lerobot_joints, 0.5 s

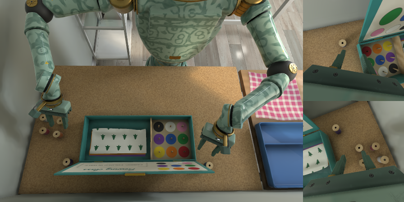R joints 65 85 -67 103 -132 64 16, 516 -516 96, 49 -12 -86, -15 -99 6, 48. L joints 82 27 -74 88 -147 88 7, 624 96 105, 41 -18 -90, -44 -90 -2, 48. Torso joints 275. Base. Camera 706 -149 842, -37 3 -93, 1 100 3
{"right_j1.pos": 65.3, "right_j2.pos": 84.5, "right_j3.pos": -66.5, "right_j4.pos": 102.8, "right_j5.pos": -132.4, "right_j6.pos": 64.4, "right_j7.pos": 16.0, "right_grip.pos": 44, "left_j1.pos": 81.9, "left_j2.pos": 27.4, "left_j3.pos": -74.5, "left_j4.pos": 88.0, "left_j5.pos": -147.5, "left_j6.pos": 88.4, "left_j7.pos": 6.7, "left_grip.pos": 44, "t1.pos": 274.6, "forward.pos": 0.0, "left.pos": 0.0, "turn_left.pos": 0.0}

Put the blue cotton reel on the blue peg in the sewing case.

{"right_j1.pos": 64.0, "right_j2.pos": 81.6, "right_j3.pos": -66.4, "right_j4.pos": 99.5, "right_j5.pos": -140.9, "right_j6.pos": 66.8, "right_j7.pos": 33.1, "right_grip.pos": 44, "left_j1.pos": 81.4, "left_j2.pos": 26.8, "left_j3.pos": -75.2, "left_j4.pos": 80.0, "left_j5.pos": -147.7, "left_j6.pos": 82.7, "left_j7.pos": 13.6, "left_grip.pos": 44, "t1.pos": 274.4, "forward.pos": 0.1, "left.pos": 0.0, "turn_left.pos": 0.0}
